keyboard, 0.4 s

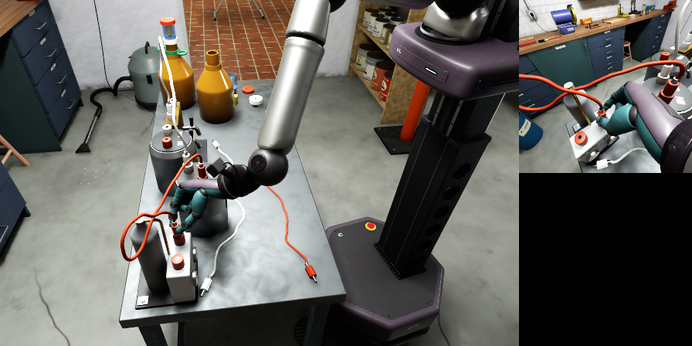R -169 570 494, -48 74 -46, -71 -2 71, 4, tips 17 33 124, 16 59 125, 7 45 63, -10 43 56, -22 42 51. Base. Camera 726, 0 65 76, 100 0 0

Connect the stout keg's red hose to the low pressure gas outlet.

> d2 f7 s2 i2 j2 x4
